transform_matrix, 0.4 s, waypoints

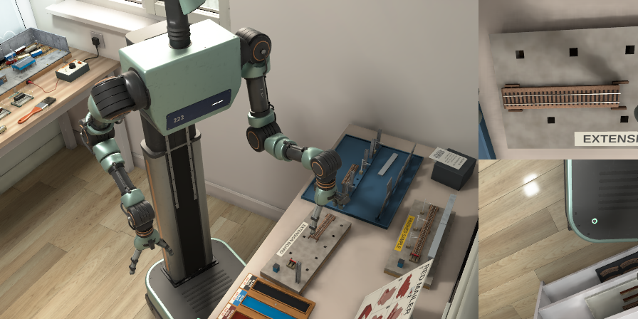R 99 -241 670, 0 0 -100, -1 100 0, 126, tips 0 -75 146, 12 74 147, -12 74 147. L 440 253 858, 2 6 -100, 22 -97 -6, 126, tips 0 72 146, 12 -71 147, -12 -72 147. Base. Camera 1314 -651 2139, -64 42 -64, 58 82 -4
right matrix: -1.000 -0.009 -0.004 0.099 -0.009 1.000 -0.002 -0.241 0.004 -0.002 -1.000 0.670; gripper: 0.126; thumb: 0.000 -0.075 0.146; index: 0.012 0.074 0.147; middle: -0.012 0.074 0.147
left matrix: 0.975 0.223 0.017 0.440 0.222 -0.973 0.062 0.253 0.030 -0.057 -0.998 0.858; gripper: 0.126; thumb: 0.000 0.072 0.146; index: 0.012 -0.071 0.147; middle: -0.012 -0.072 0.147
base: 0.000 0.000 0.000

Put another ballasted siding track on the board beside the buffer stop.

right matrix: -1.000 0.000 -0.001 0.099 0.000 1.000 -0.001 -0.241 0.001 -0.001 -1.000 0.670
left matrix: 0.975 0.223 0.015 0.440 0.222 -0.973 0.061 0.253 0.028 -0.056 -0.998 0.862; gripper: 0.118; thumb: 0.000 0.065 0.146; index: 0.012 -0.064 0.147; middle: -0.012 -0.065 0.147
